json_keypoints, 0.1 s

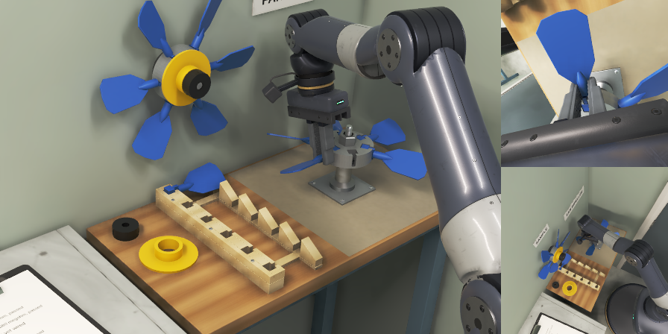R 537 -275 87, -27 4 -96, 95 -17 -28, 13. Base. Camera -160 814 831, 53 -67 -52, -76 -64 5
{"arm": {"points": [569.6, -280.0, 202.0, 521.4, -272.1, 91.2, 552.3, -277.6, 82.2]}, "base": [0.0, 0.0, 0.000]}

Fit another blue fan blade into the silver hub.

{"arm": {"points": [569.0, -280.8, 201.4, 527.0, -273.5, 88.8, 545.9, -276.8, 83.3]}}
